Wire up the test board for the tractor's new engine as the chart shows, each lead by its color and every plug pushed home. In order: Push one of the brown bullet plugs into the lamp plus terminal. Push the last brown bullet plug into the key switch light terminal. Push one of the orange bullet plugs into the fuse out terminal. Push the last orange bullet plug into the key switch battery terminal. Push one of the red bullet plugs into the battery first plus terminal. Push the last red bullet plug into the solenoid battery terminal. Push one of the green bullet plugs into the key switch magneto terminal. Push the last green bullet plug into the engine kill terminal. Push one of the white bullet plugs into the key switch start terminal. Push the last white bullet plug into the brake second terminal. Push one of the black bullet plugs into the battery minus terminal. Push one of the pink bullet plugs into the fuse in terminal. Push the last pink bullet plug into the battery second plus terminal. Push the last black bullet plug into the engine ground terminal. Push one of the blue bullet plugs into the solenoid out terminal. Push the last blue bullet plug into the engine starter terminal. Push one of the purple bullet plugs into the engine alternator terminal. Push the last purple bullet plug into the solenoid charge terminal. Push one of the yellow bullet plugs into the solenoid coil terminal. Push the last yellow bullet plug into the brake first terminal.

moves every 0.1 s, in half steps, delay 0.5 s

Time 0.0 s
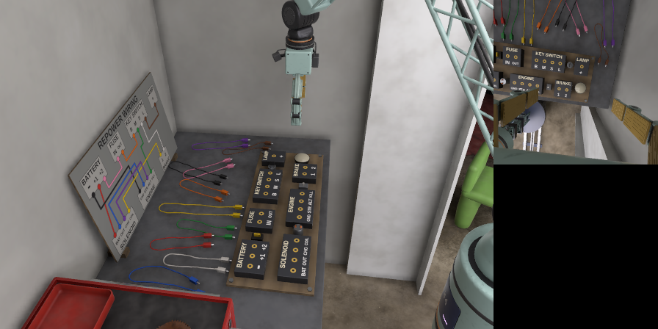C538 R535697572500600500518500598176e587540495

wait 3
R500502500e497494504
Re495490509
Re495488509
Re495488509
Re493484511
Re492482513
Re492480513
Re490480515
Re490478515
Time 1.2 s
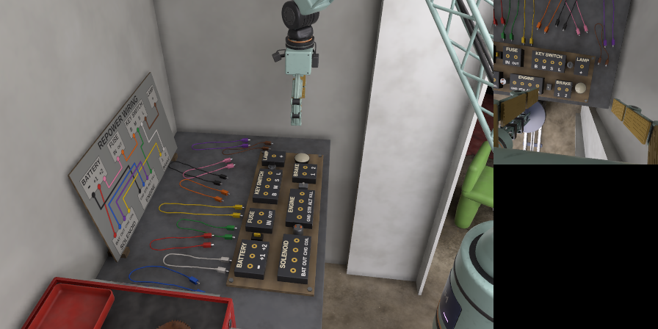C538 R535697572500600500518500598176e586538496

Re490478515
Re490478515
Re488478518
Re488478518
Re488478518
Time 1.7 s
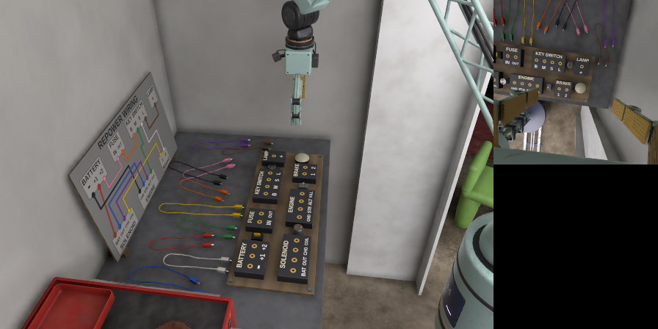C538 R535697572500600500518500598176e584533500

Re488480518
Re490480517
Re490480515
Re490480515
Re490482515
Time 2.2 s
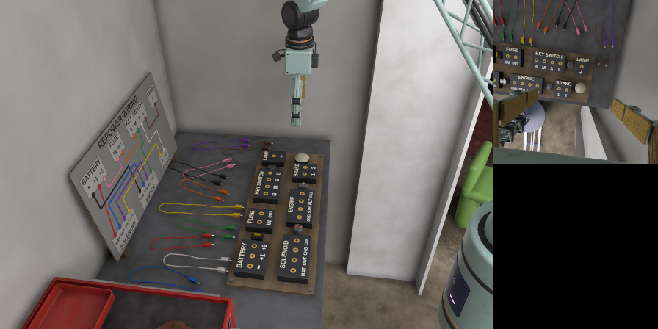C538 R535697572500600500518500598176e580527504

Re490482515
Re490482515
Re490482515
R500498500e493486511
Re495490507
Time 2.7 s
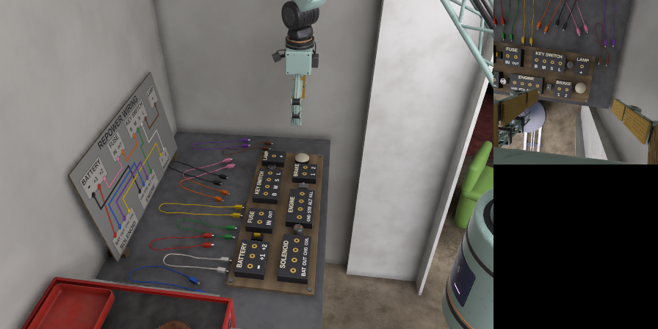C538 R535697572500600500518500598176e577522509

Re497492506
hold
hold
hold
hold
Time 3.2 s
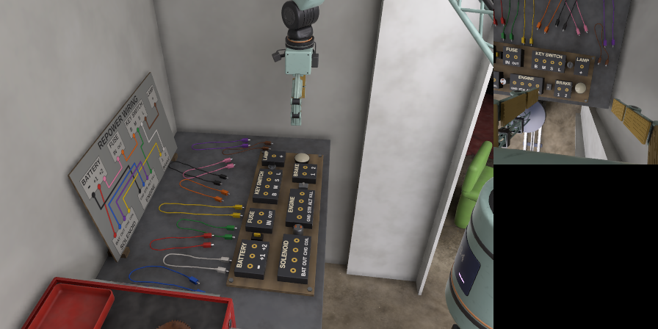C538 R535697572500600500518500598176e574518513

R482514514498500496460
R459536531493500493460
R439558546491500489460
R430566553492502487500
R426568555496502486460
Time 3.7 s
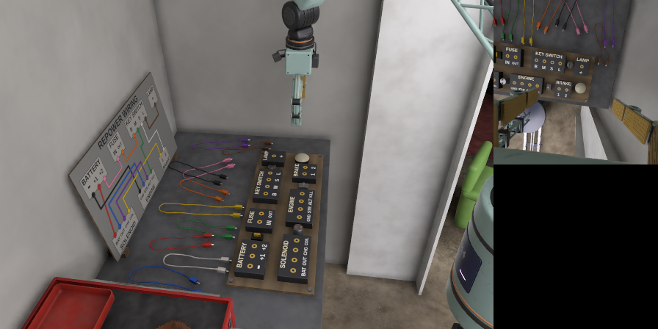C538 R535697572500600500518500598176e574517514

R428570555499502488460
R432566553501502490460
R436562550503502490460
R438560550505502491460
R437554548507504493460
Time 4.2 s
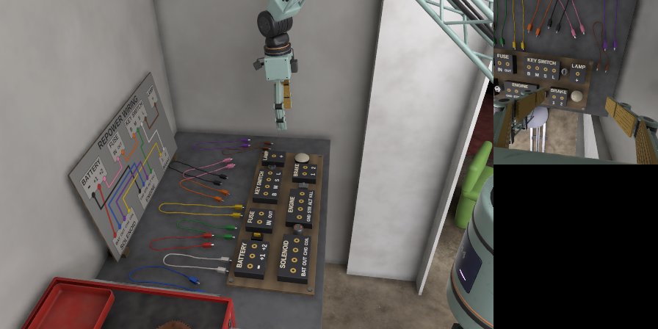C538 R521709582510599492520506598145e563536522

R439548548509504493460
R443546545509504493460
R447550541511504495471
R452550538512504497500
R461544531510502499500
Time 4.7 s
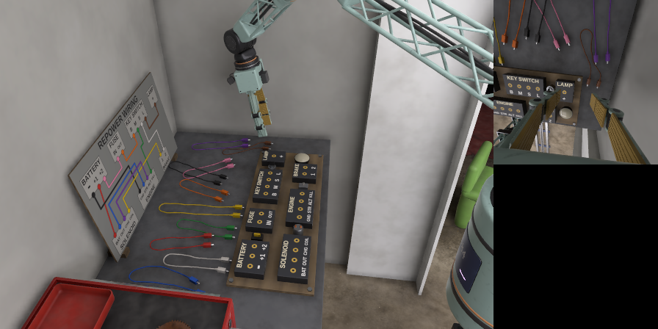C538 R503726596521597489523506597072e547571531

R473540523508502501500
R484526514
R493508507506500501500
hold
R498500500
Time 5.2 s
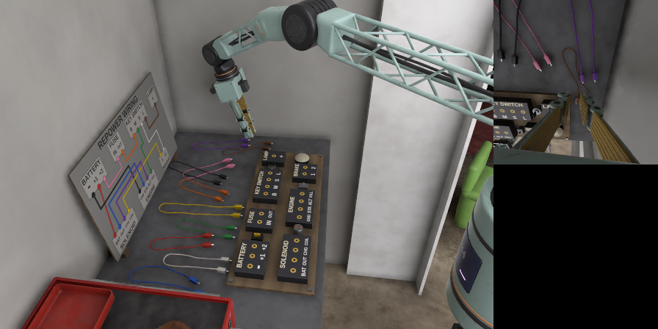C538 R489737607528596493527499596022e537606532

hold
hold
hold
hold
R498498502
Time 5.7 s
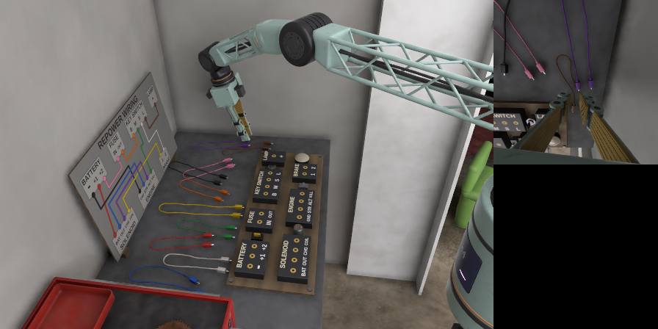C538 R487742609528596496528496596022e536617531

hold
hold
hold
B498500500
B489500500
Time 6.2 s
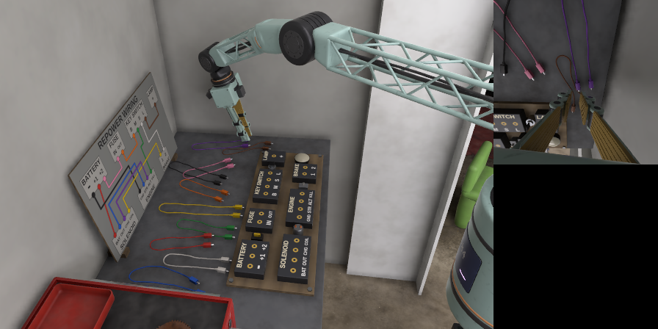C538 R486742609528596496528496596022e536616531

B477500500
B470500500
B474500500
hold
hold
hold
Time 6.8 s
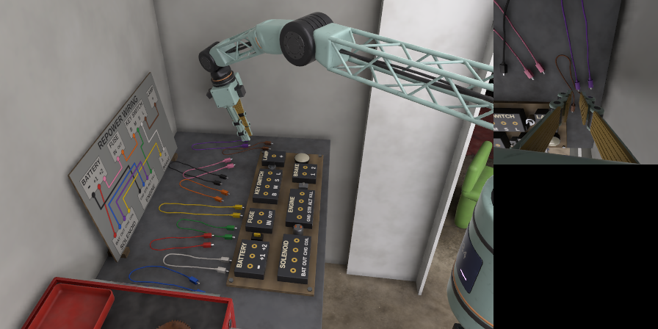C538 R487742609528596496528496596022e537617530

hold
hold
hold
R514510496500502500500
R525520493500504500500
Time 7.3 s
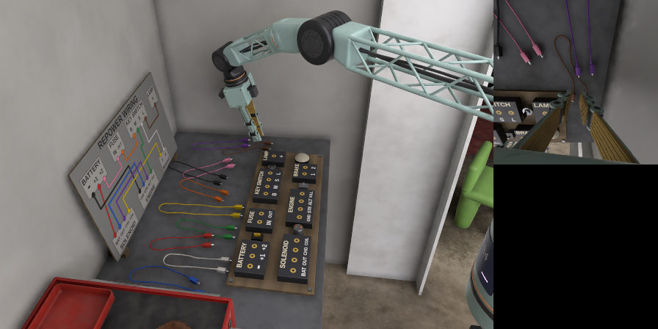C538 R498742607527596496528496596022e547615529

R529534492500506500500
R525544493498508500500
R515544494
R506532499500502500500
R500514500
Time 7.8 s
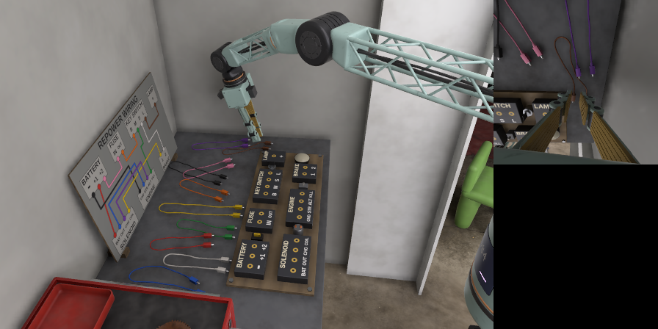C538 R497742607528596496528496596022e547615529

hold
hold
R500500500500500500478
hold
hold
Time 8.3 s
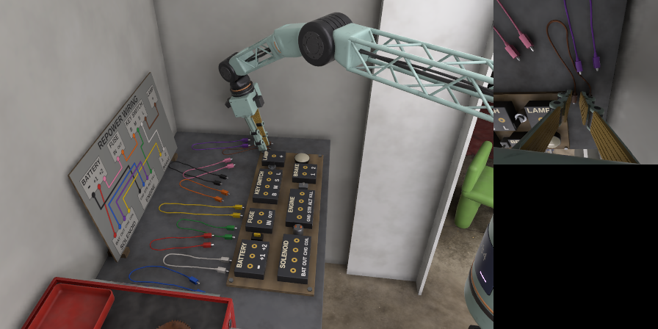C538 R503752605528596494533496594022e549618531

hold
hold
hold
hold
hold
R500472500
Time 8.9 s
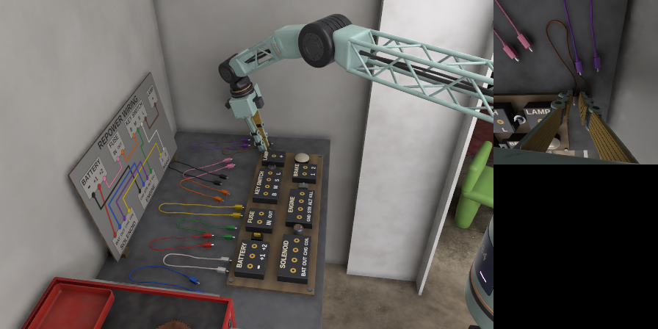C538 R503753605528596494533496594014e549618531

R502446500502498500500
R503430494506496501500
R508438487510492503500
R510448483515488504500
R512460480517486508500
R513474478518484512500
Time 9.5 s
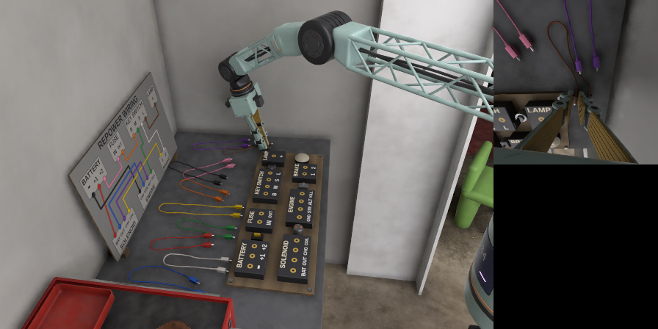C538 R503750606528596495533496594013e549616531

R517480474518482516500
R517486472517482520500
R517490472513482525500
R519494472512484529500
R519496472508484531500
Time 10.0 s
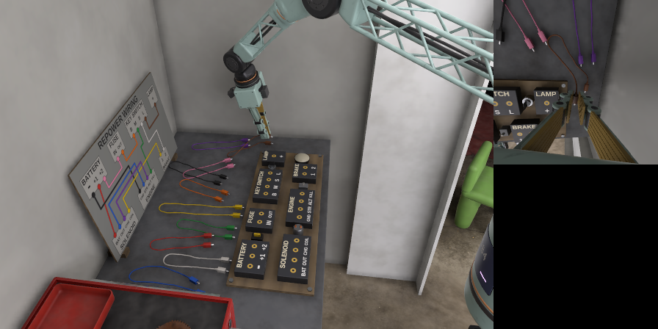C538 R506736602521597511524484596013e549583525

R518498470504484536500
R519500474503488538500
R519500476501490540500
R522506465499492544500
R514504468498492549500
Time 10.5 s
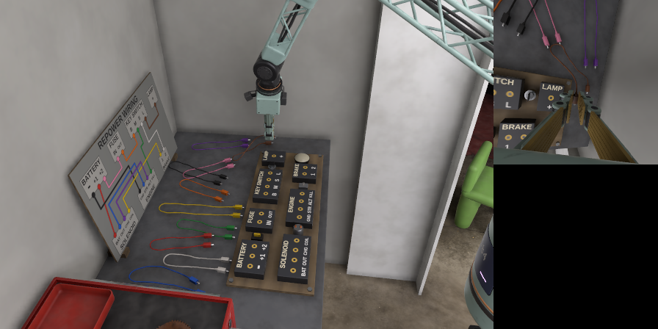C538 R511733594496596528513473595013e556556520

R513502474494492549500
R510500481492492553500
R510498485491494556500
R509496491491494558500
R507498493491494560500
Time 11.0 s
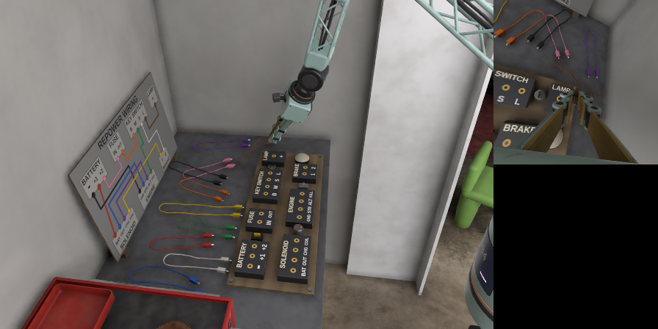C538 R515732587460586530513473595013e571548527

R507502495491494560500
R508508497493494555500
R506518499496496547500
R504534503498498532500
R505538505500500518500
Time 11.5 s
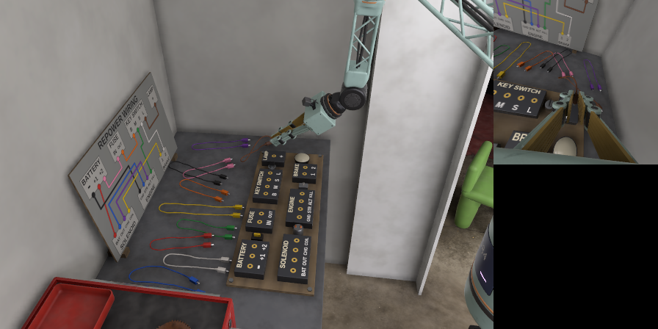C538 R517731581424561523519487597013e588560543

R502524504501500508500
hold
hold
hold
hold
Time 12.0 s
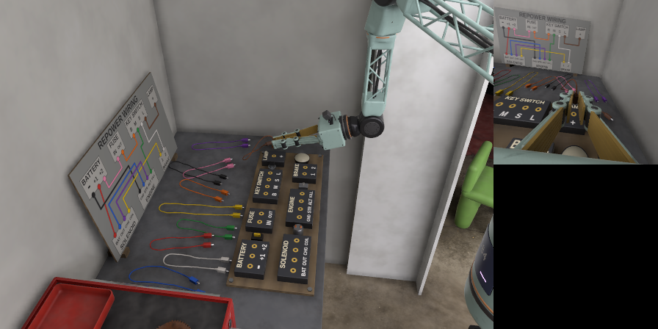C538 R518735579406530517518500598013e600589557

R500502502
R500504504
hold
hold
hold
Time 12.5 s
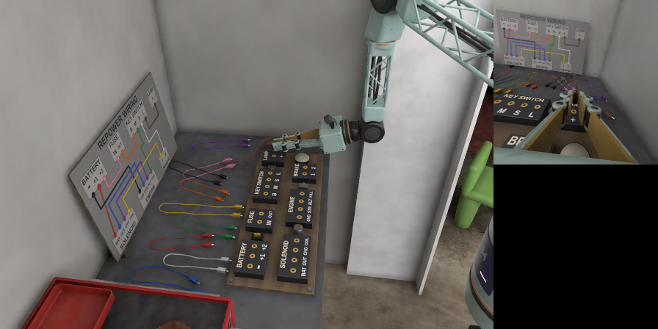C538 R519736579405527517518500598013e601595559

R498506498
R498514498
R500518498
R500520500
R500518500
R500516500
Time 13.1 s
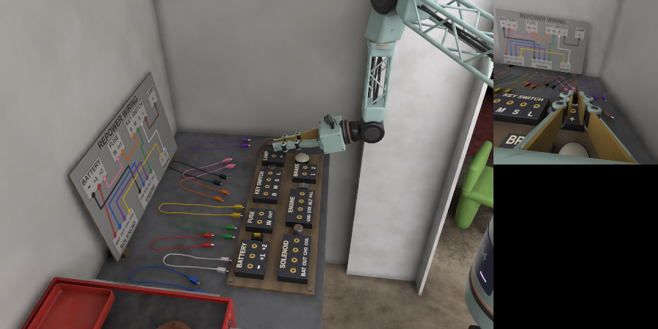C538 R519737580405528517518500598013e601596559

R500512500
R500512500
R500514500500502498500
R500518500500502496500
R500518498
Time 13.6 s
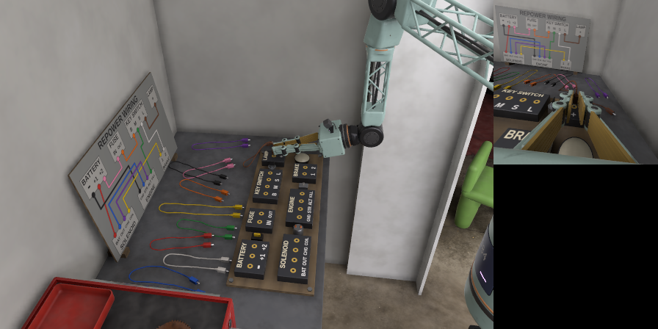C538 R518741580405527517518500598013e600600559

R500514500500500496500
R498512500
hold
R500510500
R500506500
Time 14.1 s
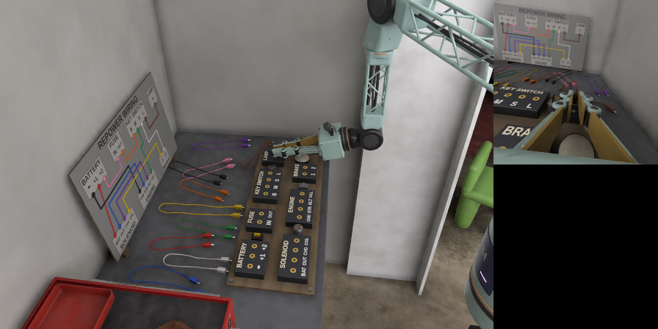C538 R518744580405527518519500598013e600603560

hold
R500506500500500498500
hold
hold
R500500500
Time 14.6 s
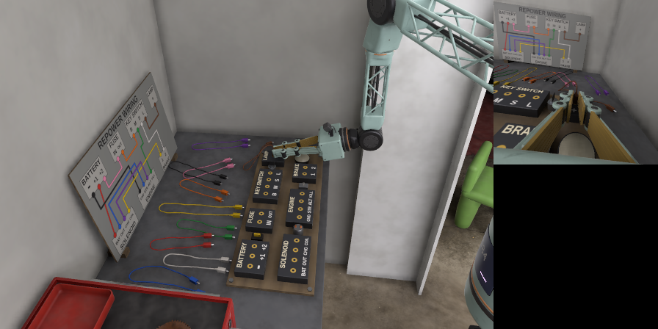C538 R518744580405527518518500598013e600603560

hold
R500500500500500500500
hold
R500500500500500500510
hold
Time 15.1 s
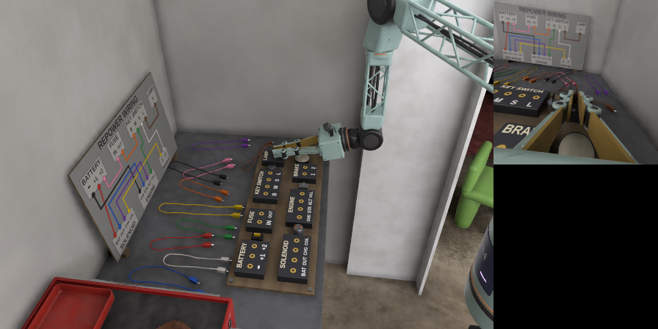C538 R518744580406528517518500598013e600603560

R500500500500500500500
hold
R510498499
R532488494500500498500
R547464490
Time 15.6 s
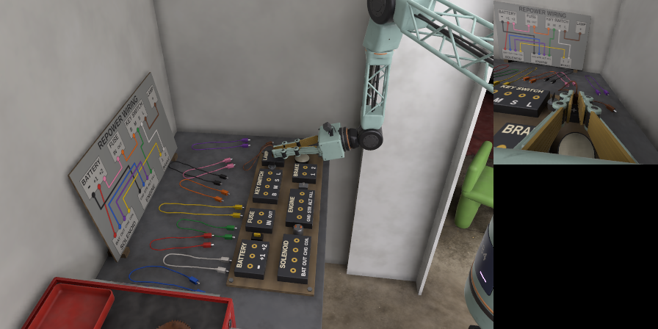C538 R518744580406528517518500598013e600603560

R547424490502500496500
R534402494505498491500
R514408498512494480500
R502424502516492470500
R496436502522492463506
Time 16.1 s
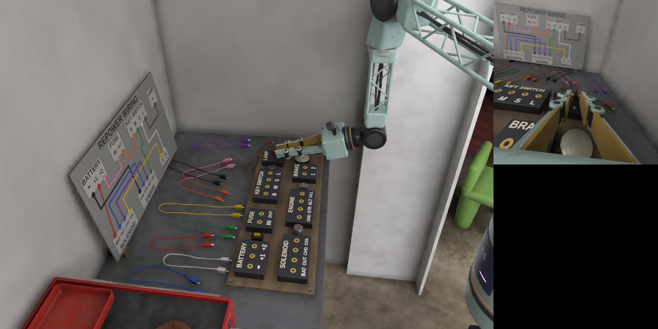C538 R523742579406529518519500598023e602601560

R495448505527490456500
R489460511530486452500
R484470516532484448500
R477478525531484444500
R464488537531482442500
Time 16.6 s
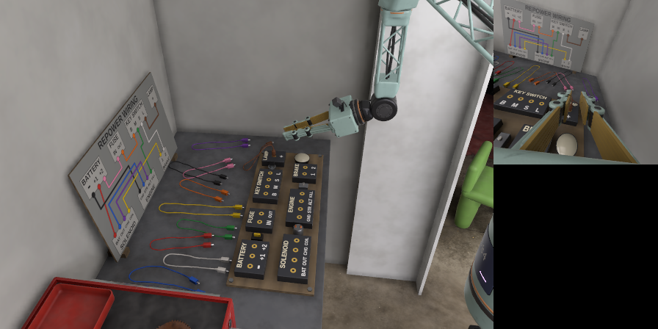C538 R529720578411542520515486598023e607571555

R452496550531482442500
R443498561531482442500
R437500562527482442500
R437498562524484445500
R441502562520486445500
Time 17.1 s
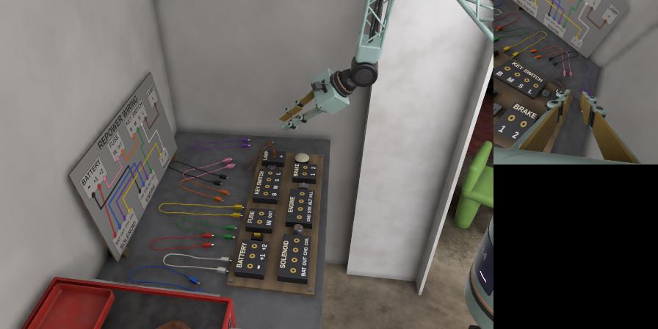C538 R525712582433570525489457590029e596540536

R450510550512488448500
R458518551502490449500
R474544537494490450500
R486576518492490453500
R493596509491492461500
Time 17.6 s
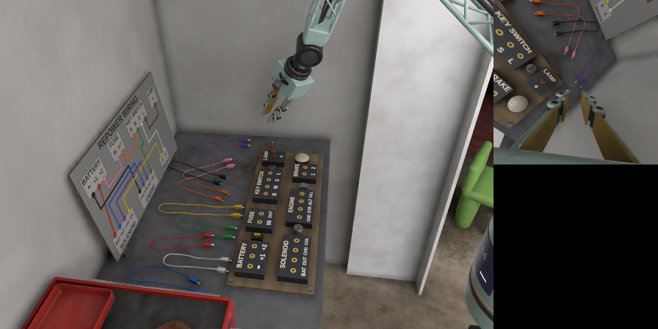C538 R510713597467588534449453573029e575536521

R497602504490494471500
R500586502496496484500
R500558502501498494500
R500526500
R500508500502500502500
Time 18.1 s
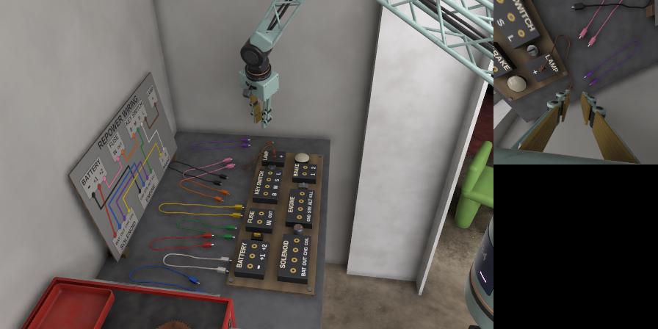C538 R503726605505596527426486566029e556557520

R500500500
hold
R500500502500504500500
R509494511498520504500
R519494520497536506500
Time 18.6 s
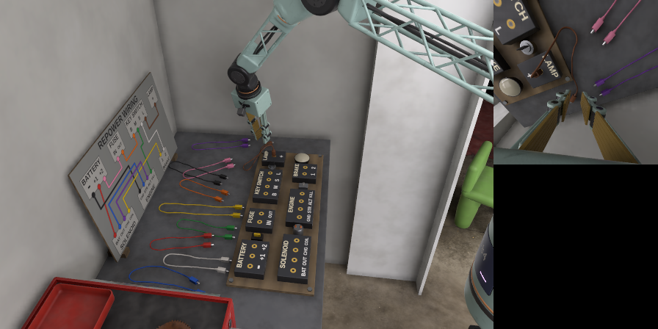C538 R503743605516596523424497565029e548580523

R523510527497544508500
R521528524497542508500
R512542513497524504500
R505546505
R500538500
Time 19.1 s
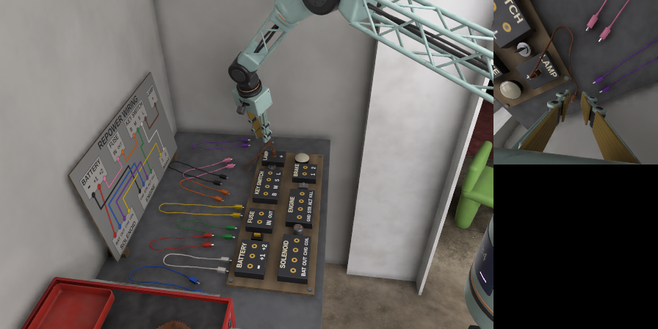C538 R504742606516596521431495572029e548580524

R500524500502500502471
hold
hold
R500500500
hold
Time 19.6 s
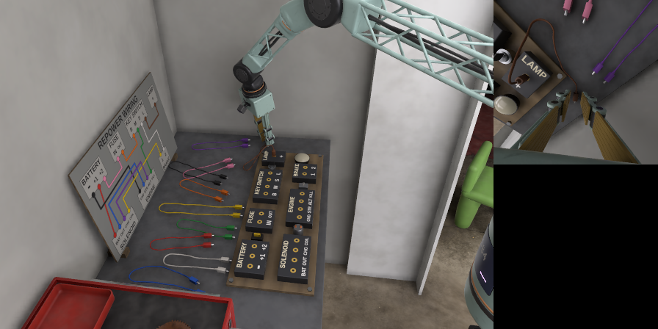C538 R508751610516598514451496587029e552591530

hold
hold
hold
hold
R500496500
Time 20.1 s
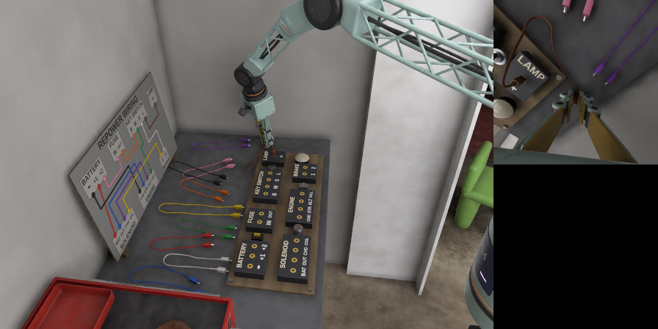C538 R508753610516598515451495587013e552592530

R500470498
R500438496502502500500
R500402486502508504500
R503388473503514508500
R505386459503518510500
R506396451504522514500
R507414439504524518500
R509428422505528522500
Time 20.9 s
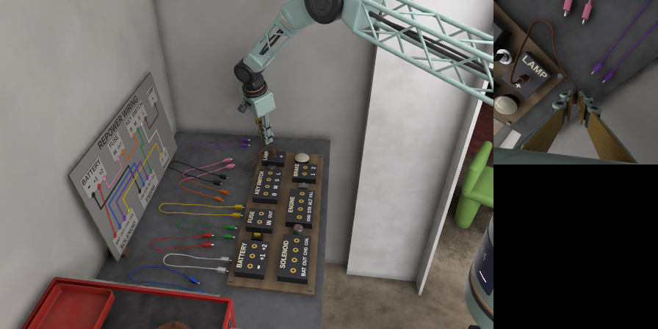C538 R507746610515598516451493587013e552586529

R509442410503530528500
R510460400502532534500
R512478398501530540500
R511490408499526542500
R511498422499522542500
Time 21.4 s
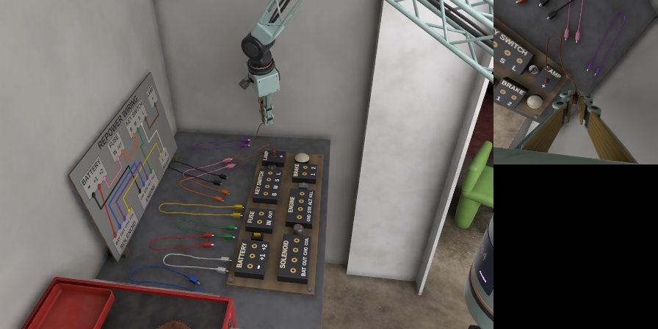C538 R509718599505598521468481593013e558551518

R512506436501520544500
R505520423501516544500
R500510450499514544500
R502512466497512545500
R501514472500510546500
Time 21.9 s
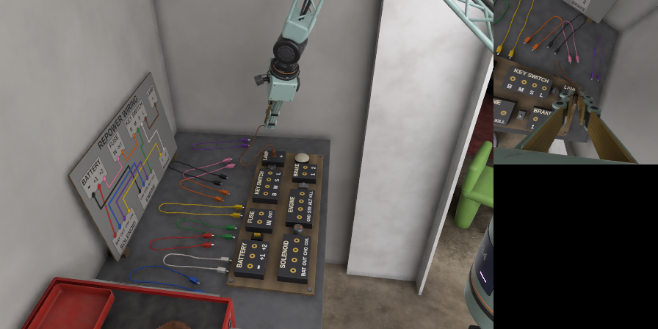C538 R510707573478593528503472596013e567525506

R501520476502510546500
R500528482504510546500
R500534486506510546500
R501542488505510542500
R501548492505510540500
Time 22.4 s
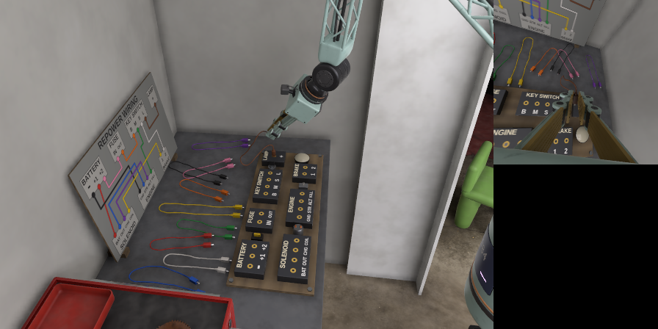C538 R512709559449578537530476592013e570527510

R501554494506508535500
R502560496508506531500
R500566496508506529500
R502566498505506524500
R502562498504504516500
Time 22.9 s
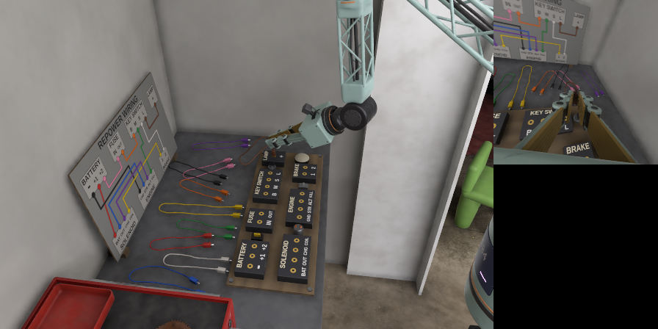C538 R513715554428553545547489588013e566553526

R502546498503502508500
R500522500
R500506500500500500500
hold
hold
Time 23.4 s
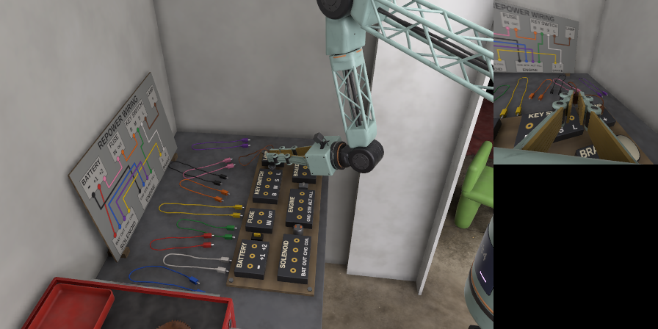C538 R513730552420531552554499584013e560591536

hold
hold
R500508498
R502516498
R502522500
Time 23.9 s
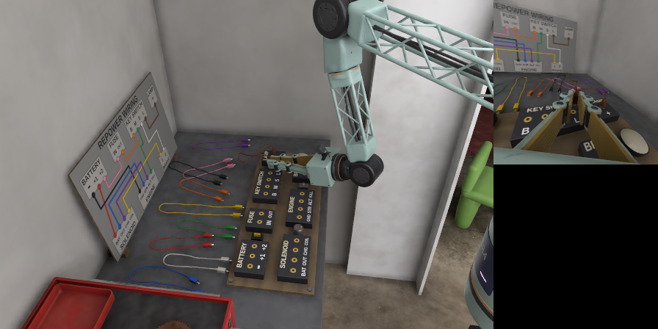C538 R513736552419527553555500584013e559602537

R500522500
R500518500
R500514500
R500512500
R500512498
R500516500498500498500
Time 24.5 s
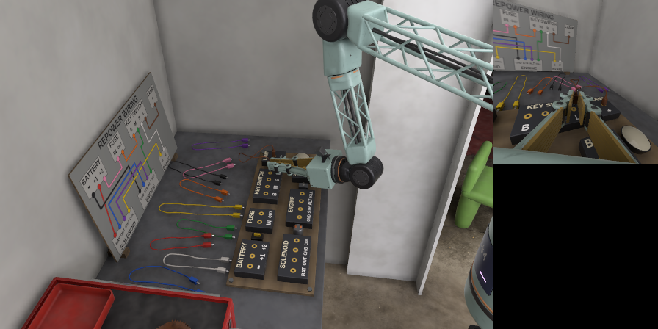C538 R513739552419527553555500584013e559605538

R500518500498500496500
R500520500497500494500
R498518500
hold
hold
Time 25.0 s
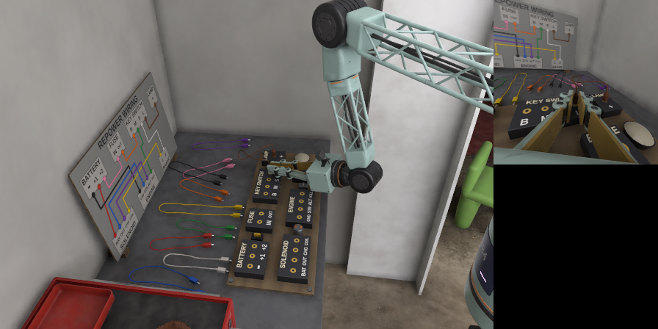C538 R513743552419526553555500584012e559609538

R498510500
R498508500
hold
R500508500498500498500
hold
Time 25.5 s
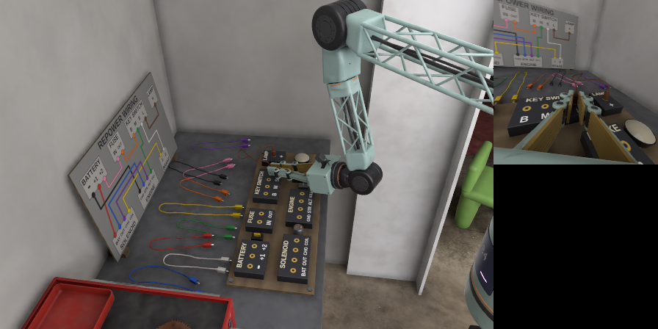C538 R513744552419527553555500584012e559610538

hold
R500500500500500498500
hold
hold
hold
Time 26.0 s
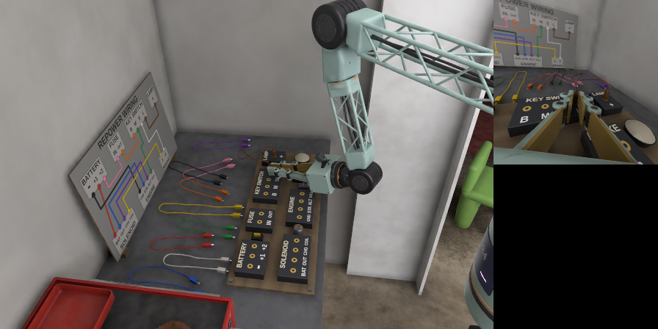C538 R513744552419527553555500584012e558609538

R500500500500500502510
hold
R500500500500500500500
hold
hold
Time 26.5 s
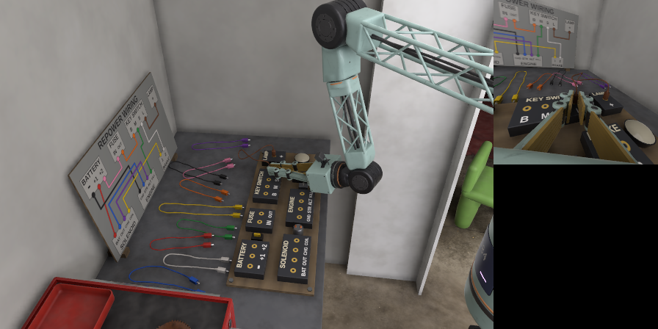C538 R513744552420528553555500584012e558609538

hold
R507496495
R530488480498500498500
R545464470
R543424471498498498500
R530400480497498494500
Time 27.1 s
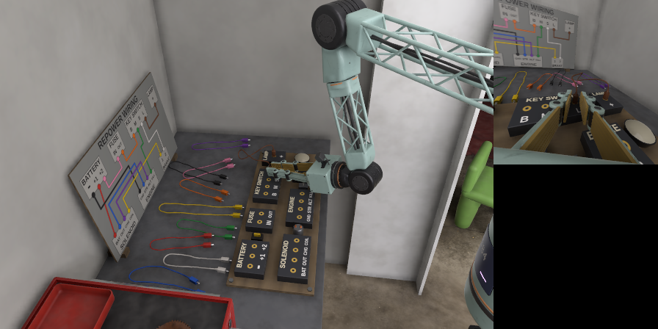C538 R513744552419527553555500584023e559609538

R515406490495498489500
R502420498494496487500
R496430500494496485506
R494438501492496481500
R490446499489498477500
